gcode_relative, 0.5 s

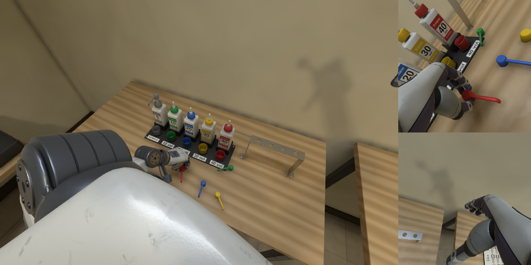R 624 -26 573, 0 0 -100, 100 0 0, 96, tips 15 -12 123, 21 106 124, 4 106 125, -13 107 122, -28 104 102. L 309 357 47, 4 -1 -100, -98 21 -4, 16, tips 15 -30 124, 24 -62 126, 6 -62 125, -10 -40 62, -21 -39 55. Base. Head 44 52. Camera 104 52 773, 44 43 -79, 69 -72 0

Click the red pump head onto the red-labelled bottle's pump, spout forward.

T2 G91 G1 X77.3 Y-18.4 Z92.8 A-0.1 B0.1 C-8.0 S1.4
T2 M100 (ring) 0.2 -0.7 -3.1
T2 M100 (little) -0.9 -1.1 -3.3
